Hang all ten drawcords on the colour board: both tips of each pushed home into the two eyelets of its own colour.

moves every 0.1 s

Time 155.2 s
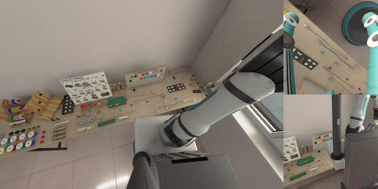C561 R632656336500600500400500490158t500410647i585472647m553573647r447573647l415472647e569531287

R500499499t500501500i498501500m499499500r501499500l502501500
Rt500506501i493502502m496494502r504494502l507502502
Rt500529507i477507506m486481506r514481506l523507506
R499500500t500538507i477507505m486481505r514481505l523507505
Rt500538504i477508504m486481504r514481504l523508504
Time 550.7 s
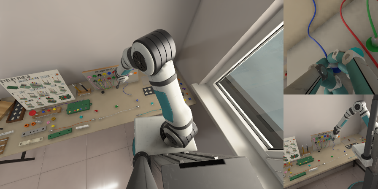C561 R454673391485584553476445580032t500528600i507494644m514517645r484516644l492494644e508543309

R499500512m502525505r501526505
R500500508502500501500
R500500504505500502500
Rm501502500r501503501
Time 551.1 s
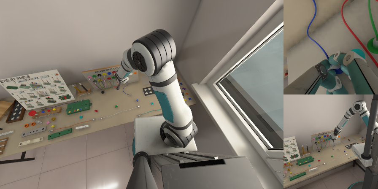C561 R455673389484581556476441578041t500528600i507498644m515525648r485524647l492498644e508543308

R498496510m501498499r501499500
R498496513m502494499r500496500
R498497513
R498499513m503502501r499503501
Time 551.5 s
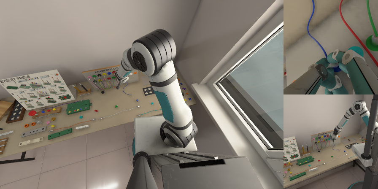C561 R455672391484581556477441578032t500528600i507493644m515516645r485516646l492493644e508543308

R497501513m503507503r498509502
R497502512501500501500
R498503512m500508502r499508502
R498502512500500500500m501512502r499513502
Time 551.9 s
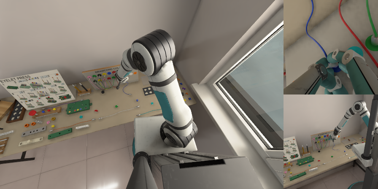C561 R454673391483580557477440577033t500528600i507493644m515517646r485517645l492493644e508543309

R498500512m501516503r499517503
Rm502520504r500521504
Rm503523504r500525504
Rm504524504r501527504
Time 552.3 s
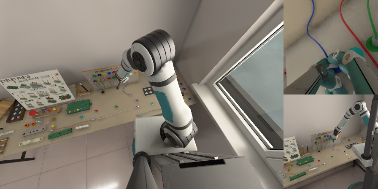C561 R454673391484581557477441577036t500528600i507495644m515520646r484520646l492495644e508543309

hold
hold
R498498511
R500498507
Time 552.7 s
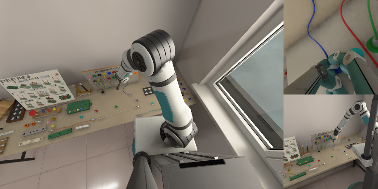C561 R455673390484580557477441577039t500528600i507497644m515523647r485523647l492497644e508543309

hold
R498496512m500497500r500497500
R497496515m500493500r499493499
R497496516m500492499r498492498
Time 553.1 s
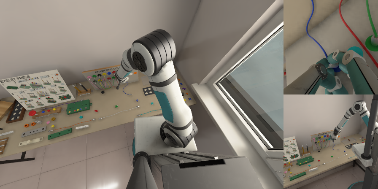C561 R454672391484580557477441577032t500528600i507493644m515517646r485516646l492493644e508543308

R498499515m501498501r499499499
R498502514m502505502r498506501
R498503513m502513503r499515504
hold
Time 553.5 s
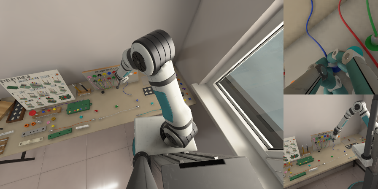C561 R454673392484581557477441577030t500528600i507493644m515514645r484513644l492493644e507544309

hold
R498500513m501514502r500515504
R498499513m501520503r501522505
Rm499523504r500527506
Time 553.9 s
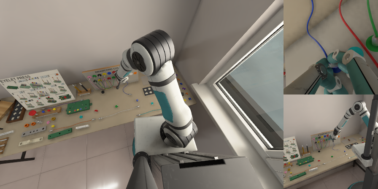C561 R454673392484580557477441577031t500528600i507495644m515515644r484515645l492494644e507544309

Rm499526505r500528505
Rm500528505r500528505
R498498514m500528505r500528504
R500497508498500500500
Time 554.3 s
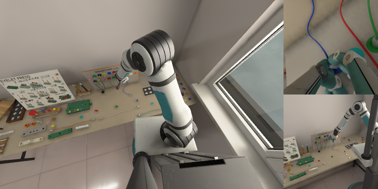C561 R454673391484580557477441577036t500528600i507497644m515520647r484519647l492497644e507544309

R502496499496500500500
R503495497
R502496500498500500500m502495498r500495498
Rm504488496r499489496
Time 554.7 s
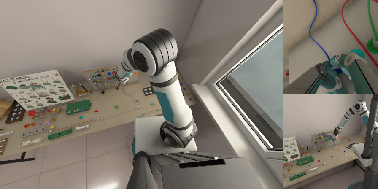C561 R455673388485582555477443579040t500528600i507501643m514524647r486524647l492500643e509542306

Ri482503487m505484494r498484494
Rm502491497r499490497l518503488
Rm499502501r500501501l517503488
Ri506498500m497507503r501507503l493497500
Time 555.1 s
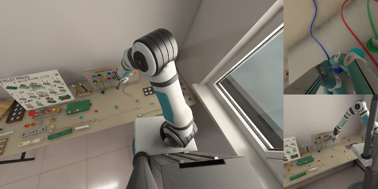C561 R455673388485583554476444579033t500528600i507500644m517515645r484515645l492500644e509542306

Ri509496501m498507503r501508503l491496501
Rl491496501
Ri510496502l492497502
Ri504498502l497499502
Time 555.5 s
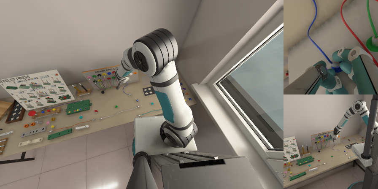C561 R455672388484583554477444579037t500528600i517496645m516521647r485521647l483495645e509542306

Ri500499502l500500502
hold
Rl502500501
Ri498500500
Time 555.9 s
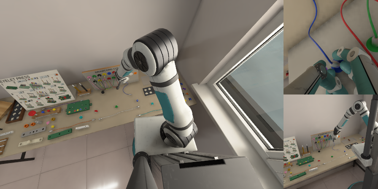C561 R455672388485583554477444579037t500528600i516495647m516521647r485521647l484495647e509542306

hold
hold
hold
hold
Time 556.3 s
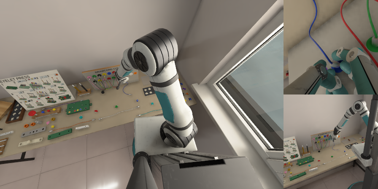C561 R455672388485583554477444579037t500528600i515495646m516521647r485521647l484495647e509542306

R504494489
R507489478500501500500
R508488473498508500500
R507492473495516499500
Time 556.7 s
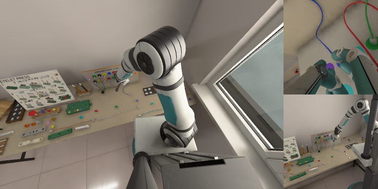C561 R458669380489584554483445582037t500528600i515495646m516521647r485521647l484495647e511538301

R505498479493523499500
R503503487491527500500
R502505491490529501500
R502505491491529502500
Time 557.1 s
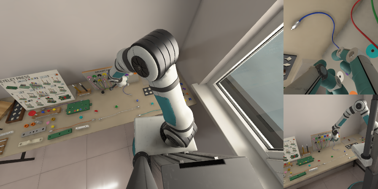C561 R460670374509590542519457588037t500528600i515495646m516521647r485521647l484495647e508540300

R503504491492529503500
R504504491492529504500
R505503491492529505500
R505503490493529506500
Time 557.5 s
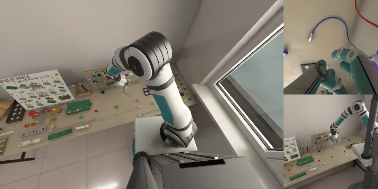C561 R461673369518595525558469575037t500528600i515495646m516521647r485521647l484495647e505543303

R507501489494529508500
R508500488495529508500
R508500488496529508500
R507501489497528509500
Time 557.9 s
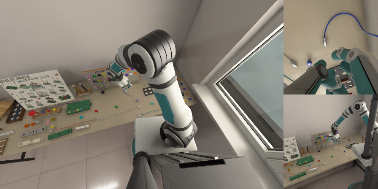C561 R464673364514598511588483544037t500528600i515495646m516521647r485521647l484495647e508542304

R506501492498528509500
R505502496499528508500
R504503498499525507500
R503502499500522506500
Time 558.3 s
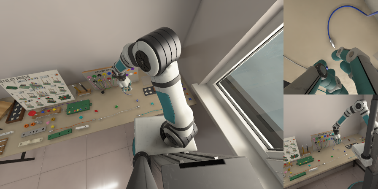C561 R465675362505600505600495506037t500528600i515495646m516521647r485521647l484495647e511541305

R503501500501517504500
R503501500500512503500
R501500499500507502500
hold
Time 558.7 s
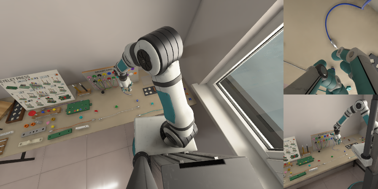C561 R466676362502600505599498489037t500528600i515495646m516521647r485521647l484495647e512540305

R501499499
hold
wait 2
R503509500500500503500
R504520501499501507500
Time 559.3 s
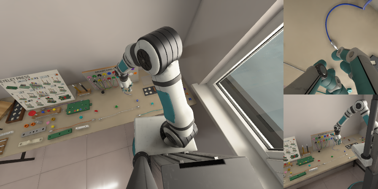C561 R466679363499600504599501489037t500528600i515495646m516521647r485521647l484495647e512541306

R505526501499501509500
R505528501499501510500
R505528501500502510500
R504528501500501508500
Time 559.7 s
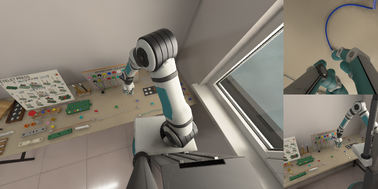C561 R467691364485599503598515487037t500528600i515495646m516521647r485521647l484495647e511545313

R501527500500501505500
R499525500500501503500
R498519500500500502500
R499512500
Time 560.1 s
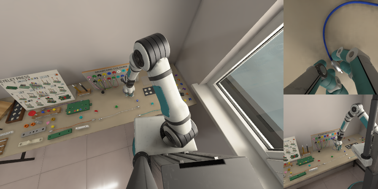C561 R466701364481598503597519487037t500528600i515495646m516521647r485521647l484495647e508552319

R500505499
hold
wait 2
Rm494492500r506492500
hold
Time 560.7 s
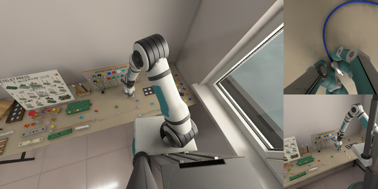C561 R466702364481598503597519487036t500528600i515495646m515520647r486520647l484495647e508553320

hold
Rm494495499r505494499
Rm492495497r507494497
Rm489495496r509494496
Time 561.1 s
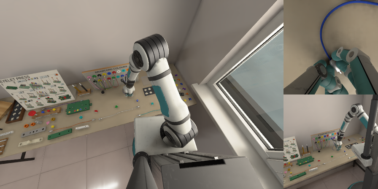C561 R466702364481598503597519487026t500528600i515495646m512513648r488512648l484495647e508553320

Rm488496495r510495495
Rm487498495r512497495
Rm487500494r513500494
hold
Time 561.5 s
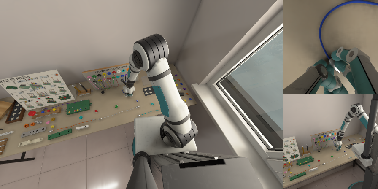C561 R466702364481598503597519487023t500528600i515495646m510511646r489511647l484495647e508553320

hold
hold
R503489498
R505478498500499500500
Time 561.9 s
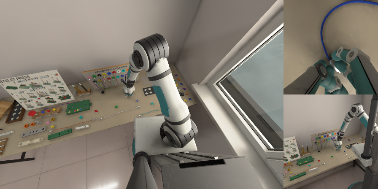C561 R467701364481598503597519487024t500528600i515495646m510512646r489512646l484495647e508551319

R504466497500496499500
R500459496501491499500
R491462497501482499500
R483470500501475498500
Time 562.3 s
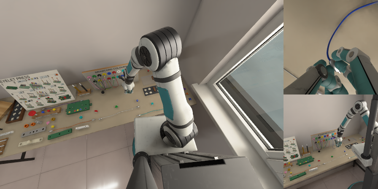C561 R465685363482598501598518502024t500528600i515495646m510512646r489512646l484495647e513543311

R480474503501472497500
R481473504500471496500
R483471505500471495500
R484469505501472495500
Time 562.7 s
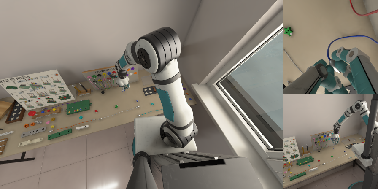C561 R457674364489599496589512544024t500528600i515495646m510512646r489512646l484495647e511542308

R485468506501473495500
R485468506501472495500
R485469507502472496500
R484470507503472497500
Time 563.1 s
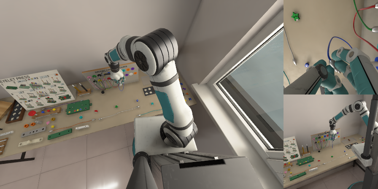C561 R450660367498600495564505577024t500528600i515495646m510512646r489512646l484495647e509542306

R483470507504473498500
R483471508504473498500
R483471508504472498500
R482472508504472499500
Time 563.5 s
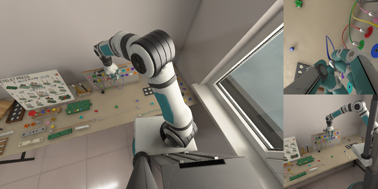C561 R442648371502600502526498597024t500528600i515495646m510512646r489512646l484495647e507542305

R482472509505473501500
R483474509504474501500
R486477508504478501500
R488481506503482501500
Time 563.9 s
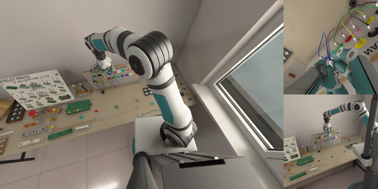C561 R435637376500600508488492599024t500528600i515495646m510512646r489512646l484495647e506543304

R491485504502486501500
R494490503501490501500
R498494502501495501500
hold
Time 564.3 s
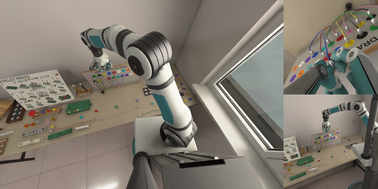C561 R431632377497599510473490596024t500528600i515495646m510512646r489512646l484495647e506543304

hold
R501499498500500500500
hold
R501499499
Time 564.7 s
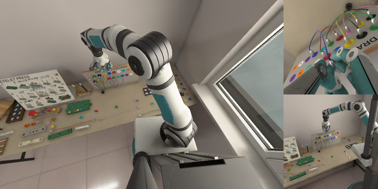C561 R431632377497599510472489595024t500528600i515495646m510512646r489512646l484495647e506543304

hold
hold
R499501508498500499500
R496503518496500499500
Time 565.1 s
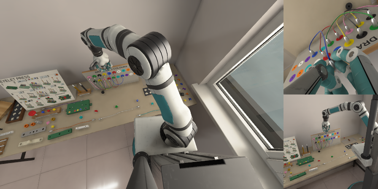C561 R431632379498600509472491596024t500528600i515495646m510512646r489512646l484495647e504544306

R495508521496500499500
R496509518496500499500
R498509510
R500508503
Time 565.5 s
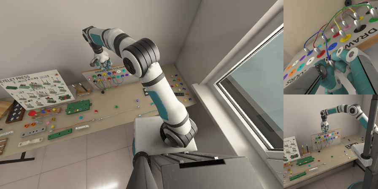C561 R429637386499600503472497596024t500528600i515495646m510512646r489512646l484495647e500552313

R501505499
hold
hold
hold
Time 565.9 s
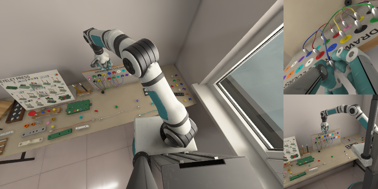C561 R428638386499600503472496596024t500528600i515495646m510512646r489512646l484495647e499553313

hold
Rm506508500r494508500
hold
Rm506508499r494508499
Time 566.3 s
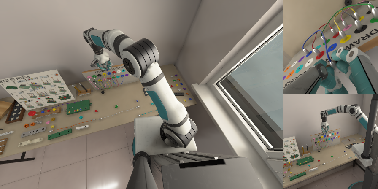C561 R428638386499600503472496596031t500528600i515495646m513517645r486516645l484495647e499553313

Rm506508500r494508500
Rm502504501r499504501
Rm500501501r501501501
Rm498499501r503499501
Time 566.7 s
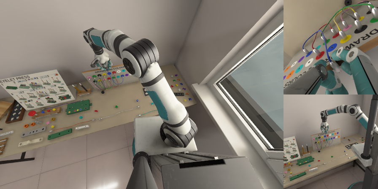C561 R428638386499600503472496596041t500528600i515495646m517523646r482523646l484495647e499553313

hold
hold
R502499498503500501500
R502500498506500502500
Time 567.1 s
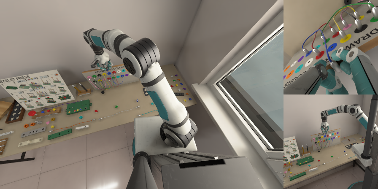C561 R429639386498600506472493596038t500528600i515495646m516522646r484521646l484495647e500552312

R501500497509500503500
R501500497510500503500
R502501497510500502500
R502501497509500502500
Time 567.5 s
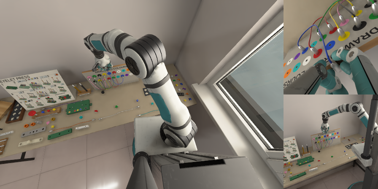C561 R429639386495598520473479594038t500528600i515495646m515521646r484521646l484495647e503546307

R501501498509500503500
R502500498508500502500
R502500498504500501500
hold
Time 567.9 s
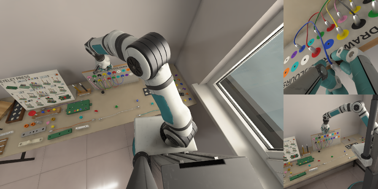C561 R429640386492595529473470592038t500528600i515495646m515521646r484521646l484495647e505543304

hold
hold
hold
Ri485505493m496495500r504495500l515505493
hold
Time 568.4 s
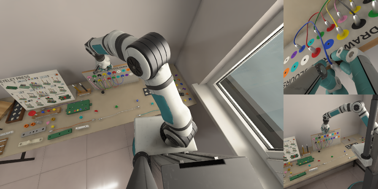C561 R429640386492596529473470592037t500528600i513496646m515521646r485521647l487496646e505543304

Ri485505493l515505493
Ri489503495m498497500r502497500l510503495
Ri484503490m498496500r504496499l510502494
Ri482503488m497495500r505494499
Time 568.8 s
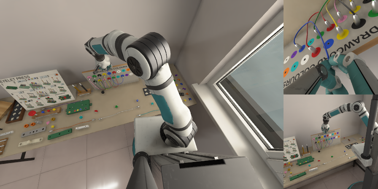C561 R429640386492595529473470592032t500528600i506499644m513517647r487518647l492499644e505543304

Rm496494499r506493498
Rm495494497r506494496
Rm495494495r507495495
Rm496497496r506498496
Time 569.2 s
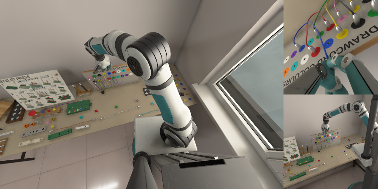C561 R428640386492595529474470592028t500528600i502499642m512515647r488514647l491500645e505543304

Rm496500496r506501496
Rm496504498r506503497
Rm496506499r506504498
Rm496508501r505503499
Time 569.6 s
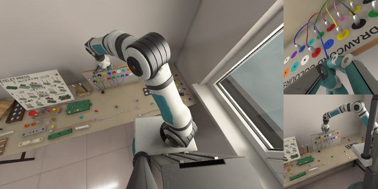C561 R429640386492595529473470592029t500528600i502500642m512515644r489517645l491501644e505543304

Rm496509503r504502501
R501498499m495506503r504500502
R502494497501500500500
R503491492502500501500
